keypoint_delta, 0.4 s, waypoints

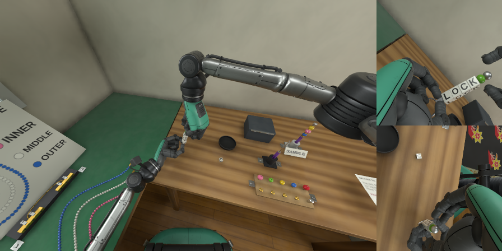R 0 335 308, -44 86 24, 63 49 -60, 29, tips 15 24 125, 23 68 126, 6 69 125, -10 40 63, -21 39 58. L -13 422 305, 97 0 26, 26 -1 -97, 0, tips 18 -36 106, 19 -55 108, 7 -44 67, -10 -42 59, -22 -41 54. Base. Head 0 38. Camera 1280, 0 72 69, 100 0 0

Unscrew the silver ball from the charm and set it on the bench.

R477483484567510548527506513t500499500i500500500m501500500r500500503l500500502 L500500500t500497498i500503499m500500500r500500500l500500500
